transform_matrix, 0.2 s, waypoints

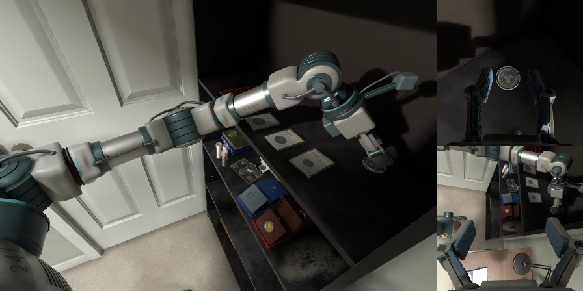R 349 -111 1383, 28 73 -63, 91 2 42, 96. L 734 59 1147, 61 -44 -66, -58 -82 1, 52. Base. Camera 312 -106 1437, 26 69 -67, 93 -35 0
right matrix: -0.323 0.905 0.275 0.349 0.684 0.022 0.730 -0.111 0.654 0.424 -0.626 1.383; gripper: 0.096
left matrix: 0.544 -0.578 0.608 0.734 -0.372 -0.816 -0.442 0.059 0.752 0.014 -0.659 1.147; gripper: 0.052
base: 0.000 0.000 0.000

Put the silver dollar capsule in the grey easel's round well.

right matrix: -0.324 0.905 0.276 0.349 0.684 0.023 0.729 -0.110 0.654 0.425 -0.626 1.383
left matrix: 0.542 -0.575 0.613 0.734 -0.369 -0.818 -0.441 0.060 0.755 0.013 -0.655 1.146
